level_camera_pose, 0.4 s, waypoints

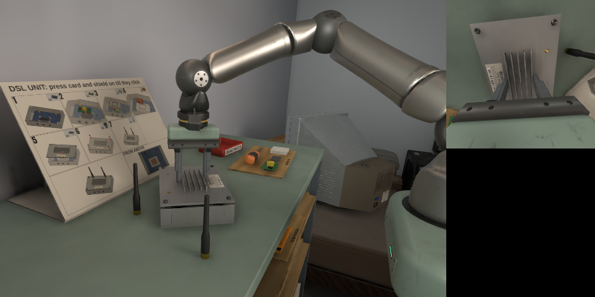R -60 257 650, 0 100 0, -98 0 -21, 51. Base. Camera 322, 1 28 96, 100 -4 0
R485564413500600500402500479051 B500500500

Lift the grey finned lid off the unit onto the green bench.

R484541411500600500402500480041
